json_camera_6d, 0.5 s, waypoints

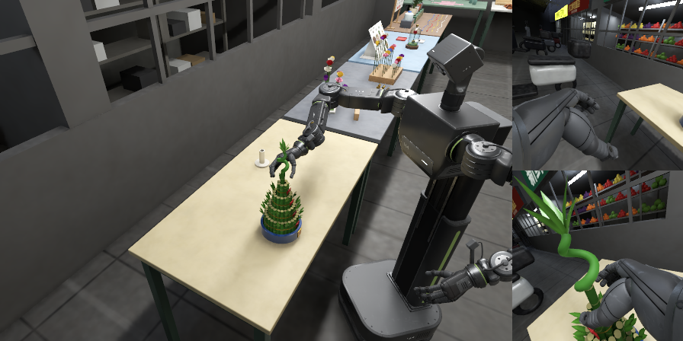R 98 16 1222, -16 94 -31, -98 -11 18, 54, tips 13 6 104, 18 72 105, 4 73 105, -10 82 102, -24 82 89. L 489 325 958, -56 21 80, 68 -44 59, 66, tips 12 0 105, 18 -78 105, 4 -79 105, -11 -79 102, -24 -80 90. Base. Camera 1022, -1 -81 -59
{"right": {"position": [0.098, 0.016, 1.222], "rotation": [-0.138, -0.331, -0.933, -0.977, -0.107, 0.183], "gripper": 0.054, "thumb": [0.013, 0.006, 0.104], "index": [0.018, 0.072, 0.105], "middle": [0.004, 0.073, 0.105], "ring": [-0.010, 0.082, 0.102], "little": [-0.024, 0.082, 0.089]}, "left": {"position": [0.489, 0.325, 0.958], "rotation": [-0.478, -0.873, -0.100, 0.680, -0.439, 0.588], "gripper": 0.066, "thumb": [0.012, 0.000, 0.105], "index": [0.018, -0.078, 0.105], "middle": [0.004, -0.079, 0.105], "ring": [-0.011, -0.079, 0.102], "little": [-0.024, -0.080, 0.090]}, "base": [0.000, 0.000, 0.000]}

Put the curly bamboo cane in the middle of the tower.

{"right": {"position": [0.126, -0.052, 1.273], "rotation": [-0.138, -0.331, -0.933, -0.977, -0.107, 0.183], "gripper": 0.054, "thumb": [0.013, 0.006, 0.104], "index": [0.018, 0.073, 0.105], "middle": [0.004, 0.073, 0.105], "ring": [-0.010, 0.073, 0.102], "little": [-0.024, 0.075, 0.092]}, "left": {"position": [0.489, 0.325, 0.958], "rotation": [-0.477, -0.873, -0.099, 0.680, -0.438, 0.588], "gripper": 0.066, "thumb": [0.012, 0.000, 0.105], "index": [0.018, -0.079, 0.105], "middle": [0.004, -0.079, 0.105], "ring": [-0.011, -0.079, 0.102], "little": [-0.024, -0.080, 0.090]}, "base": [0.000, 0.000, 0.000]}
